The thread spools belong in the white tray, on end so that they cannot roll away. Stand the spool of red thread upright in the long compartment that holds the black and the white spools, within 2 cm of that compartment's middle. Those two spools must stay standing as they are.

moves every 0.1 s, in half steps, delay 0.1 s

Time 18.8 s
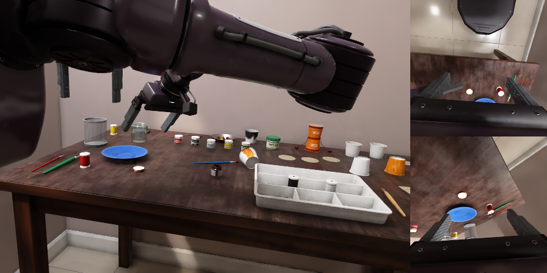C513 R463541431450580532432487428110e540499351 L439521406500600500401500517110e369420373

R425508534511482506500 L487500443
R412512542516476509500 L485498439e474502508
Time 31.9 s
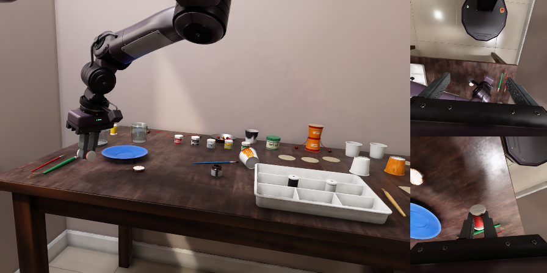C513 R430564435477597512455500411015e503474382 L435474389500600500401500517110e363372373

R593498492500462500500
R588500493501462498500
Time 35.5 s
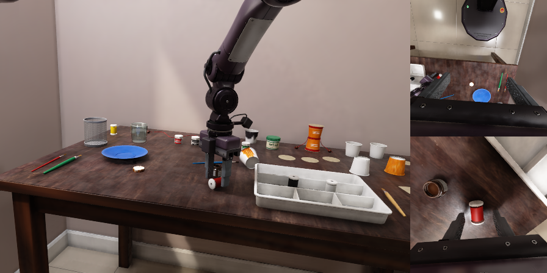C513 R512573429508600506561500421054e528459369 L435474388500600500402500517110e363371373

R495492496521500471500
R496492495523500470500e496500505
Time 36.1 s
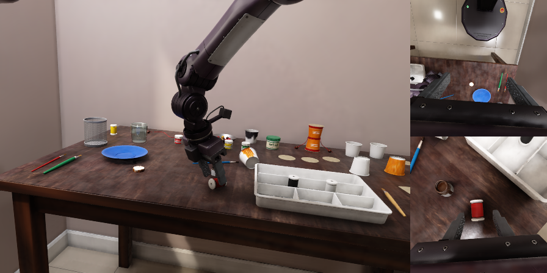C513 R511571429539587530561500421054e527461370 L435474388500600500401500517110e363372373

R490500493520500473500
R491500496513498482500
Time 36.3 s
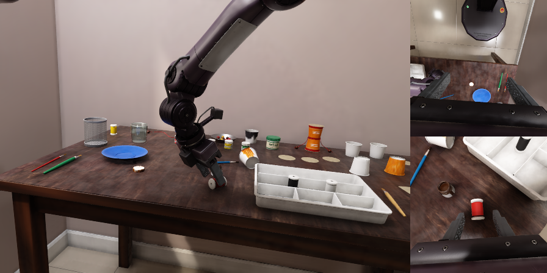C513 R510571428548579537561500420054e524464371 L435474389500600500401500517110e363372373

hold
hold
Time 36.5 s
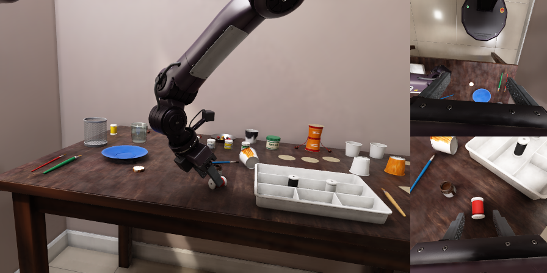C513 R509572428552575540561500421054e523465372 L435474389500600500401500517110e363372373

hold
R502506501500502500500
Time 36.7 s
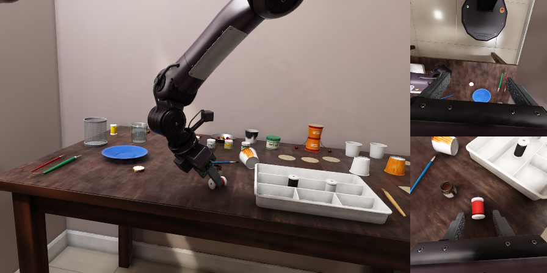C513 R509572428552575540561500421054e523465372 L436474389500600500401500517110e363372373

R504514505
R504516505
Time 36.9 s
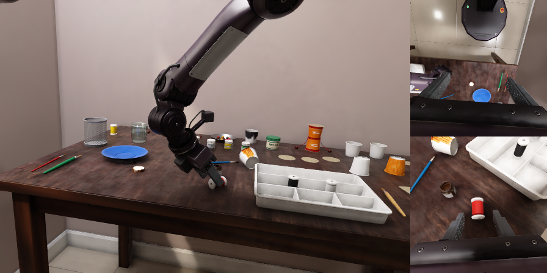C513 R510573428552575540561500420054e522466372 L436474388500600500401500517110e363372373

R504514505
R503508502
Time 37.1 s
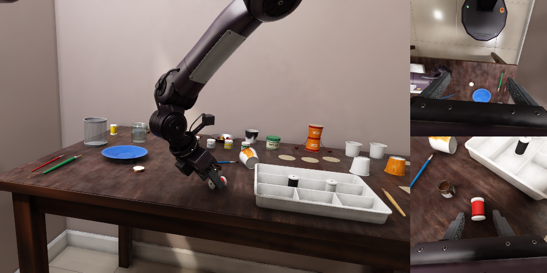C513 R510575429552575539560500420054e522466373 L435474389500600500401500517110e363372373

R498500499502500501500
hold
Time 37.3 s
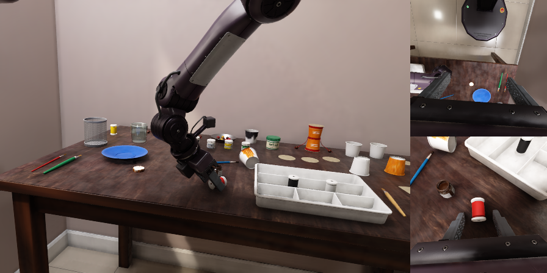C513 R511576429552576540561500420054e522466373 L435474389500600500401500517110e363372373

R498496499500500500460
R498498499500500500460
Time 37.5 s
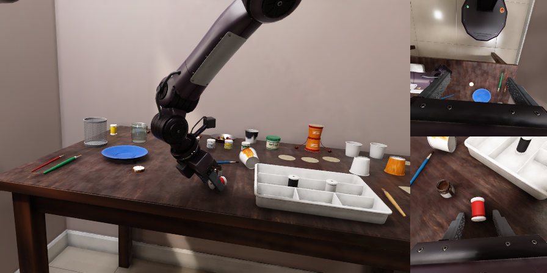C513 R511576429552576540560500420054e522466373 L436474388500600500401500517110e363372373

R498498499500500500460
hold
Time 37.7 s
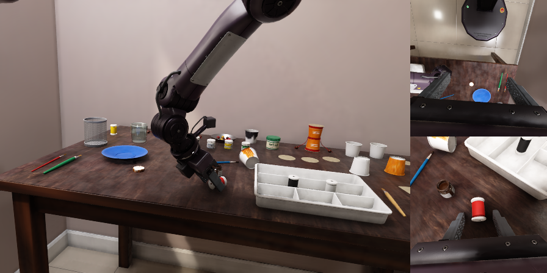C513 R511576429552576540560500420048e522466373 L435474389500600500401500517110e363372373

R498498499500500500460
R498498499500500500467
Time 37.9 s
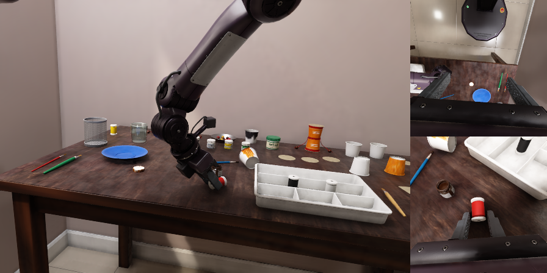C513 R511576429552576540560500420027e522466373 L435474389500600500401500517110e363372373

hold
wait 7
R497474498
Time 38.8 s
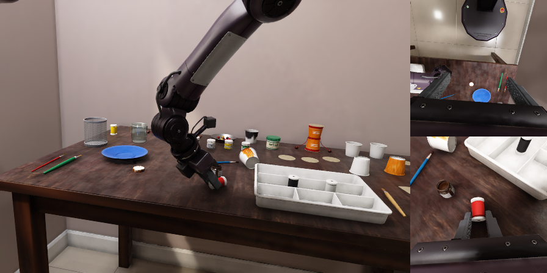C513 R511576429552576540560500420026e522466373 L436474389500600500401500517110e363372373

R497450498500502500500
R500436500504508505500
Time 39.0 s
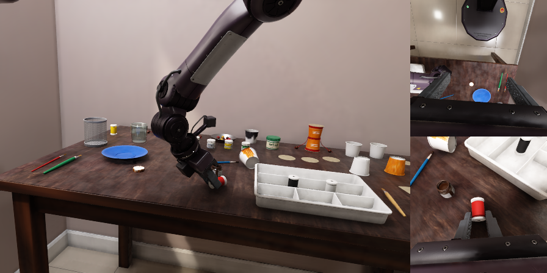C513 R511572429552576540560500420026e524464371 L436474389500600500401500517110e363372373

R501434498507514510500
R506442499512520517500e531474475
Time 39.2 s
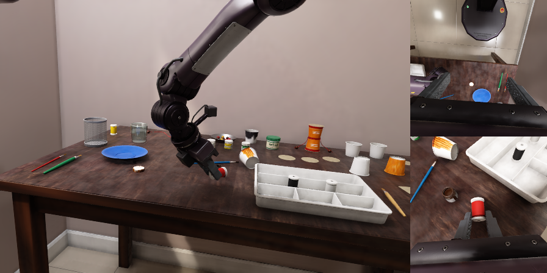C513 R511565429551577539557504418026e528461368 L435474389500600500401500517110e363372373

R510454497513524522500e529476471
R517460498513526522500e529480467
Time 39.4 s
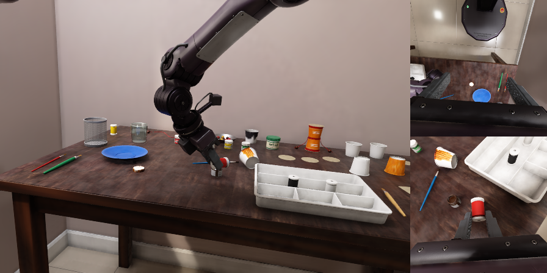C513 R512559429548578539550512414026e531459365 L435474388500600500401500517110e363372373

R521468498513526522500e529482464
R524476498515524524500
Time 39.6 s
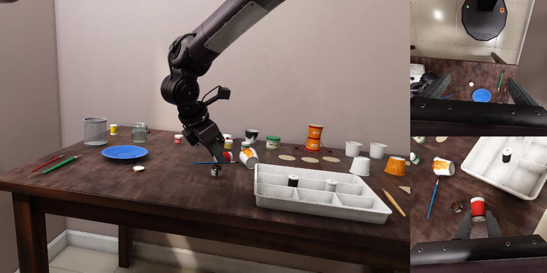C513 R514555429545581538539520410026e534457361 L436474389500600500401500517110e363372373

R527480498515524524500
R530486500515526524500
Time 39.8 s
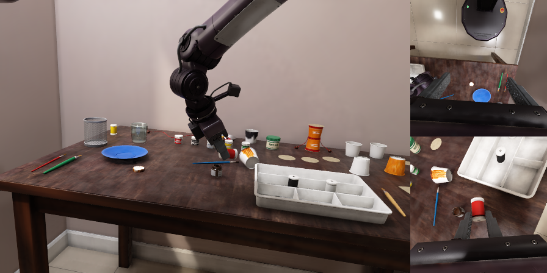C513 R517553429541582539529529409026e538455356 L436474389500600500401500517110e363371373

R528490499515526524500
R528494499515526524500
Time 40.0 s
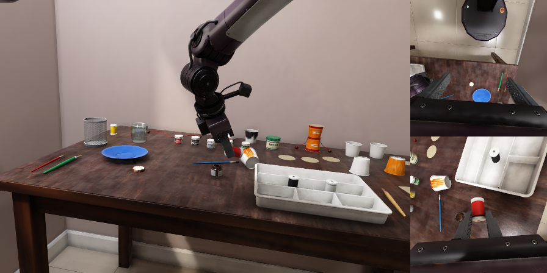C513 R521552429538584539516536408026e540454351 L436474388500600500401500517110e363371373

R528496499515524524500
R528498499515524524500
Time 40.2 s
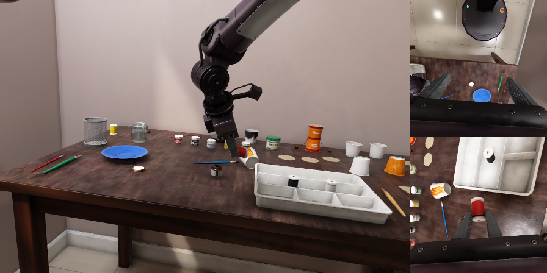C513 R524552429534585540503542409026e542453347 L436474389500600500401500517110e363371373

R527498498513526522500
R527498498513526522500
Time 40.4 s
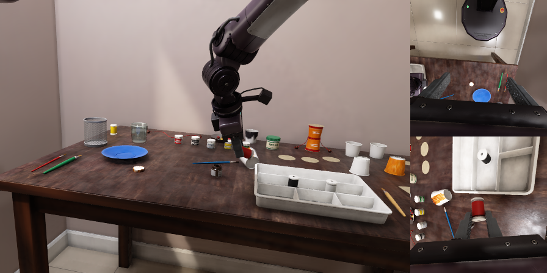C513 R527552429530586542491546412026e543453343 L436474389500600500401500517110e363371373

R527498498515524524500
R528498499516524522500
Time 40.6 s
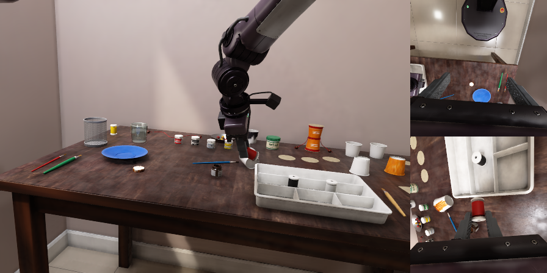C513 R531552429527586544478550416026e544452339 L436474389500600500401500517110e363371373

R528498499516526522500
R526496499515526524500
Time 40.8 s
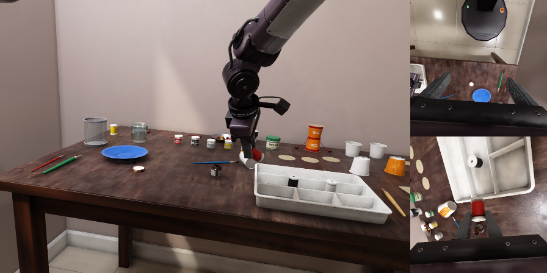C513 R534552429524585546466552422026e545452336 L436474389500600500401500517110e363371373

R524496501515526524500
R526498499513524522500
